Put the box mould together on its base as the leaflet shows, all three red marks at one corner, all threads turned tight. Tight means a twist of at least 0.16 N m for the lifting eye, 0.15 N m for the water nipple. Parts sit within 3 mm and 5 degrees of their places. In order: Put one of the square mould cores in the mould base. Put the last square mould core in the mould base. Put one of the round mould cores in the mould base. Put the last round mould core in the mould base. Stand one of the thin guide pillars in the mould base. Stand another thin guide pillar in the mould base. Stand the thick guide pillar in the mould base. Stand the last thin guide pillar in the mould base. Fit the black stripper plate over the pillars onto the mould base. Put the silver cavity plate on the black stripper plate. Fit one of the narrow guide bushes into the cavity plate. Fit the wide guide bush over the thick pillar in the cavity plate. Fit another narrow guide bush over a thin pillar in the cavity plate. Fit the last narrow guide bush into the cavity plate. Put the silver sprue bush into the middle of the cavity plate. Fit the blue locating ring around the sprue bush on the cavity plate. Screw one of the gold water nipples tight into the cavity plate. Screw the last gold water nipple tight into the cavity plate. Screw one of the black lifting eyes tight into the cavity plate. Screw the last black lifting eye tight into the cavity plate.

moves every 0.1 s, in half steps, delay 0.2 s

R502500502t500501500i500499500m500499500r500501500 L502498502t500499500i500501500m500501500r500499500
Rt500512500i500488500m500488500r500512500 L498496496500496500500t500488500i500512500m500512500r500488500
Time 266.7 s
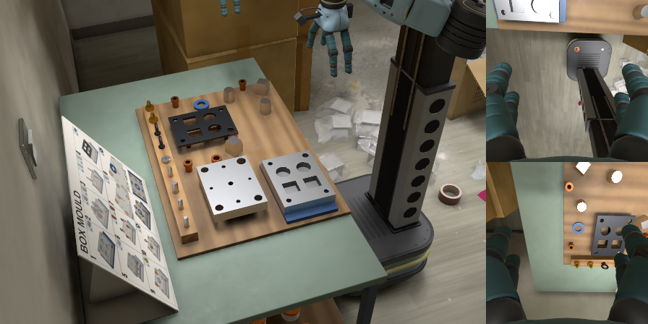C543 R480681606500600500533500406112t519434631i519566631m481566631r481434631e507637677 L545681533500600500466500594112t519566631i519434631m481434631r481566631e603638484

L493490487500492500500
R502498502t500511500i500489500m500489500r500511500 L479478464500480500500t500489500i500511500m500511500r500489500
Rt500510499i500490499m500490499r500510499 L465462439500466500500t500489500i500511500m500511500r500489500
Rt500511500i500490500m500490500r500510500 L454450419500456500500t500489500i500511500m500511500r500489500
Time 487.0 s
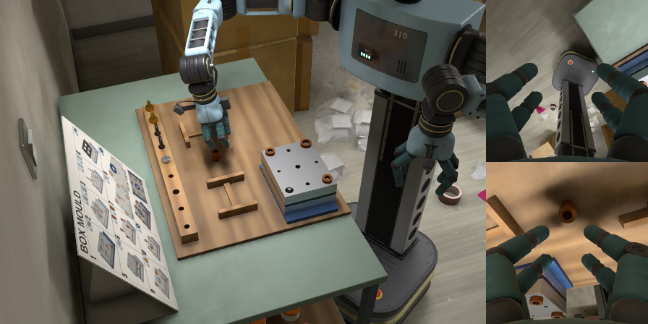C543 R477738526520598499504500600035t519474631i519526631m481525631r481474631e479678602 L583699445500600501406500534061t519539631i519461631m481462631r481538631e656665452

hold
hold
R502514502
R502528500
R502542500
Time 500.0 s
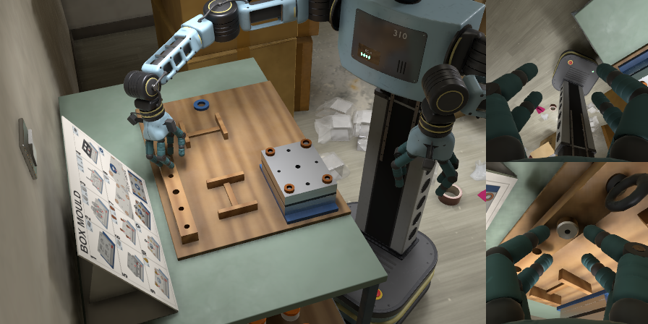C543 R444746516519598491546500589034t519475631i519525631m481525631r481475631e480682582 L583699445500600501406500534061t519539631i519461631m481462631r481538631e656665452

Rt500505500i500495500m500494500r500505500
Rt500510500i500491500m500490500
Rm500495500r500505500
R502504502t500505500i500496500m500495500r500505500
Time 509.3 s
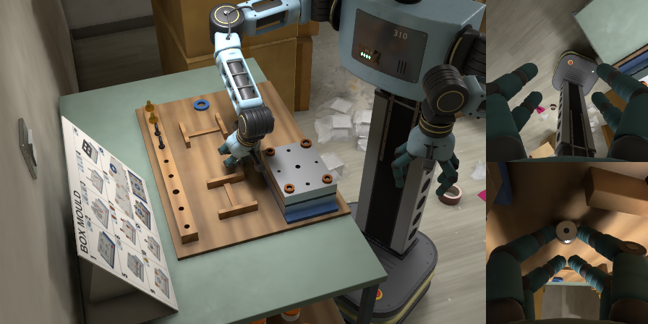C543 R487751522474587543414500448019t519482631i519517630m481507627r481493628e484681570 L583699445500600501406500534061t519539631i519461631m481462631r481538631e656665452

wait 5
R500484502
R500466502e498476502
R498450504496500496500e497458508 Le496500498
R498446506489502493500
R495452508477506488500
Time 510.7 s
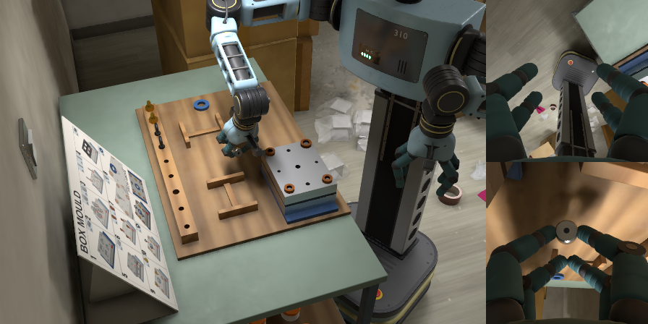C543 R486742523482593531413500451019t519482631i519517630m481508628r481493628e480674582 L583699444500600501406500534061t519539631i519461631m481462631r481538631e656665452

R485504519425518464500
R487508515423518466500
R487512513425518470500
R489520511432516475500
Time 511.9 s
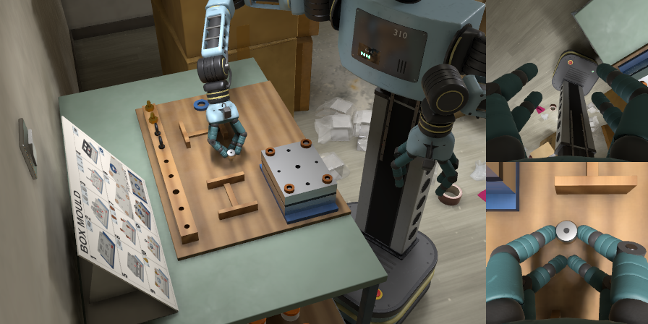C543 R482749525516586451405500469019t519482631i519517630m481508628r481493628e485682625 L582699445500600501406500534061t519539631i519461631m481462631r481538631e656665452

hold
hold
hold
R504500498500500498500
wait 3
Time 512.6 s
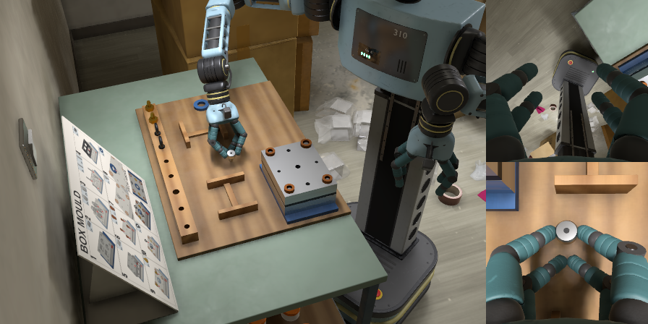C543 R482749525516586451405500469019t519482631i519517630m481508628r481493628e485682625 L583699445500600501406500534061t519539631i519461631m481462631r481538631e656665452

hold
Ri500490497
R502504502m500501500r500499500
R500508502i500491498
R500512502t500506498r500498501
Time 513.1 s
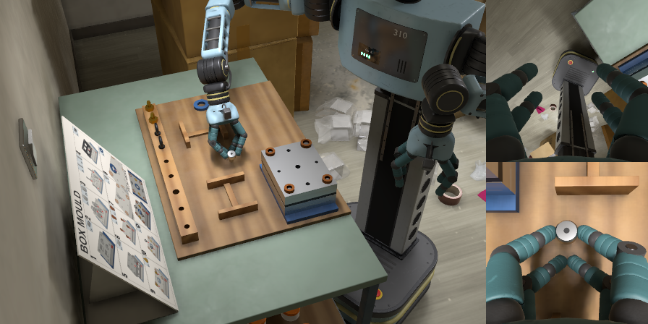C543 R482750525516586451405501469019t519483631i519518631m481508628r481492628e485682625 L583699445500600501406500534061t519539631i519461631m481462631r481538631e656665452

R500514502502500500500
R502512502t500505498i500491497m500501501
R502508502r500499500
hold
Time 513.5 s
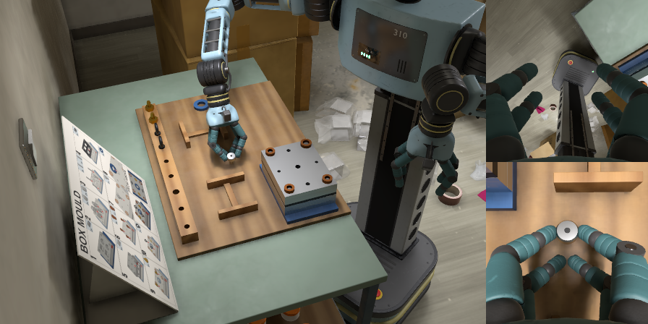C543 R482752525517586451405501469019t519483631i519518631m481509628r481491629e485682624 L583699445500600501406500534061t519539631i519461631m481462631r481538631e656665452

R502498502
hold
hold
hold
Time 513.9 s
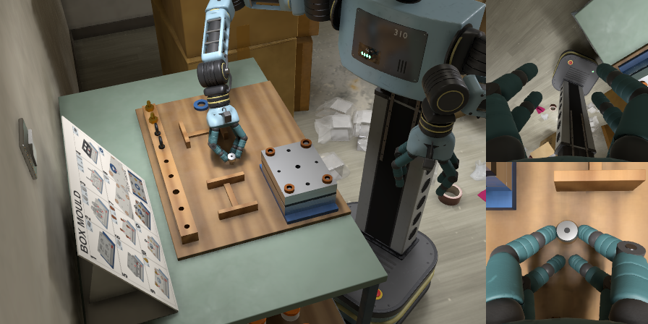C543 R482752525517586452405501469019t519483630i519518631m481509629r481490628e485682624 L583699445500600501406500534061t519539631i519461631m481462631r481538631e656665452

hold
hold
R500500502
R498500502500500502500
R498500504
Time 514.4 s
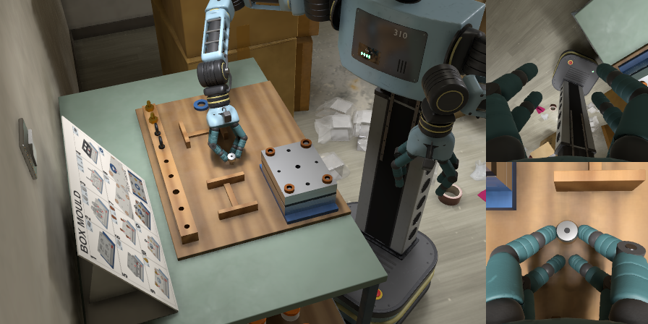C543 R482752525517586452405501469019t519483630i519518631m481509629r481490628e485682624 L583699445500600501406500534061t519539631i519461631m481462631r481538631e656665452

R498500504502500502500
R500498504504500502500
R500498504506500502500
R500498504506500504500
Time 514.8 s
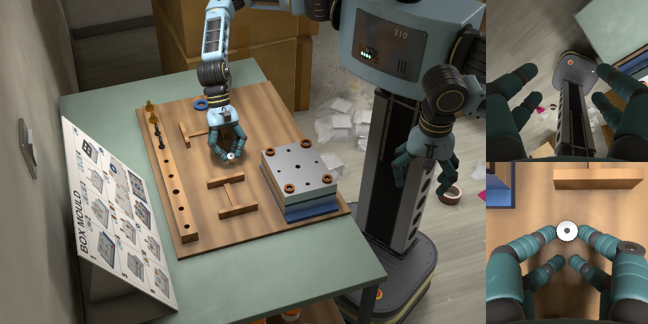C543 R482752525516587452405500469019t519483630i519518631m481509629r481490628e485682624 L583699445500600501406500534061t519539631i519461631m481462631r481538631e656665452

hold
R500498506506500502500
R498498506506500502500
R498498506506500502500
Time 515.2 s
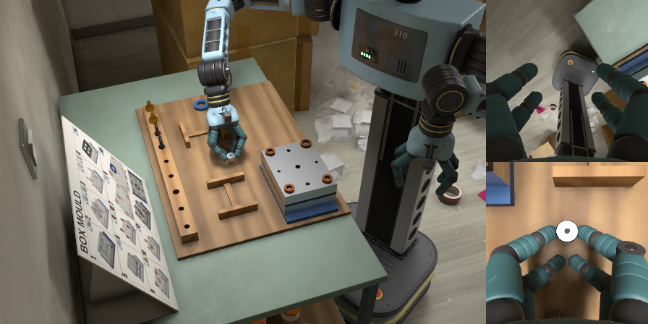C543 R482752526515588455405500469019t519483630i519518631m481509629r481490628e484682624 L583699445500600501406500534061t519539631i519461631m481462631r481538631e656665452

R498498504506500504500
R500500504
R500498504506500502500
hold
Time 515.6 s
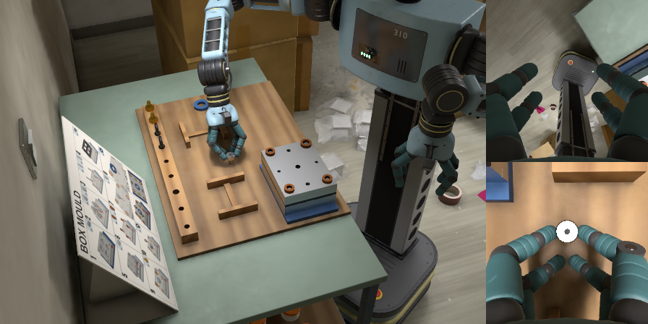C543 R481752527514590458405500469019t519483630i519518631m481509629r481490628e484682623 L583699445500600501406500534061t519539631i519461631m481462631r481538631e656665452

hold
hold
hold
R502500502t500502500i500496499
Rt500501500i500499500
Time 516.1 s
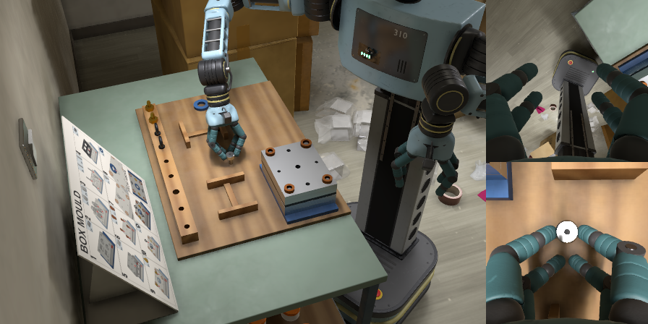C543 R481752527514591460405501469019t519483630i519518631m481509629r481490628e484682622 L583699445500600501406500534061t519539631i519461631m481462631r481538631e656665452

Rt500498500i500502500m500502500r500498500
Rt500496500i500504500m500505500r500495500
Rt500492500i500508500m500512501r500489501
Rt500492500m500512502r500488502
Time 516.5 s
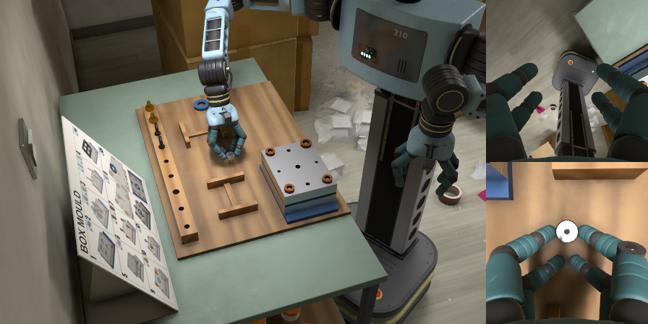C543 R481752527514591460405501469023t519480631i519520631m481511629r481489628e484682622 L583699445500600501406500534061t519539631i519461631m481462631r481538631e656665452

Rt500496500i500504500m500511502r500490502
Rr500493501
R502498500504500504500m500504501r500496501
R502496500517500507500r500497501
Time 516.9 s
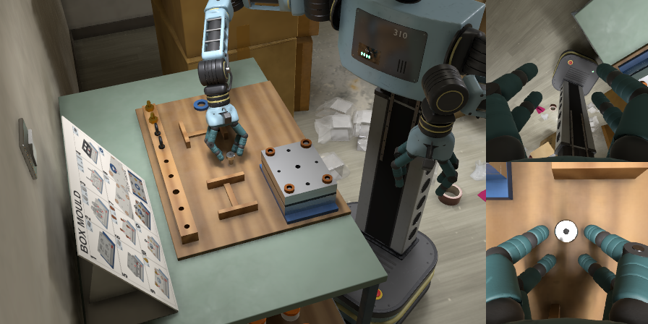C543 R481752527514591460405501469036t519474631i519526631m481523630r481477630e484682622 L583699445500600501406500534061t519539631i519461631m481462631r481538631e656665452

R502492498529500510500
R502488498539500513500m500501500
R502488496545500515500
R502486496547500516500
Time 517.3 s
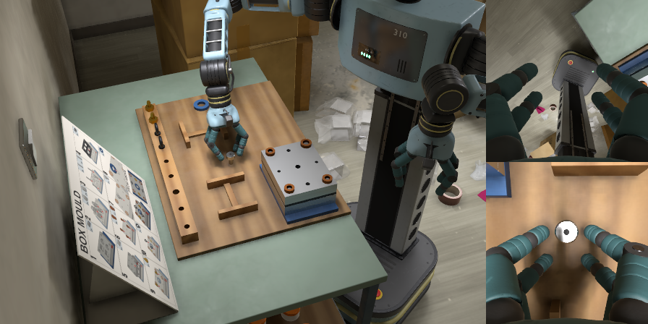C543 R481751527510595472405500469035t519474631i519526631m481525631r481475631e482682617 L583699445500600500406500534061t519539631i519461631m481462631r481538631e656665452

R502488496550500518500
R504488496550500518500
R504488496547500516500
R504490496543500515500
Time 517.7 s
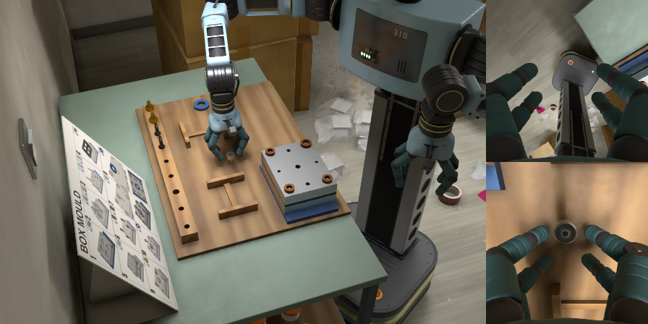C543 R481749527501600498405500469035t519474631i519526631m481525631r481475631e479681603 L583699445500600500406500534061t519539631i519461631m481462631r481538631e656665452

R504490496533500511500
R502494498521500508500
hold
hold
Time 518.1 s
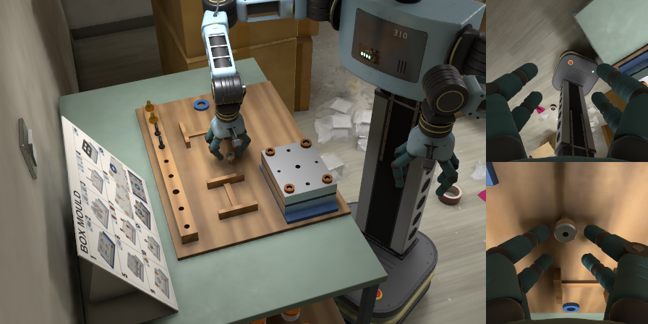C543 R481748526494598518405500469035t519474631i519526631m481525631r481475631e479680592 L583699445500600501406500534061t519539631i519461631m481462631r481538631e656665452

hold
hold
hold
hold
R504500502
